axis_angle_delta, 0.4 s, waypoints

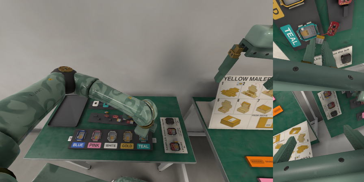R 410 -212 399, 0 0 -100, 0 100 0, 110. L 364 12 63, 12 -12 -99, 94 -31 15, 16. Base. Camera 147 17 584, 66 15 -74, 22 -98 0

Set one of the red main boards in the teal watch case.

right position: 0.0 0.0 0.0
left position: -1.7 -2.1 -0.3; rotation: -0.24 0.28 0.93 31.0; gripper: 1.3
base: 0.0 0.0 0.0
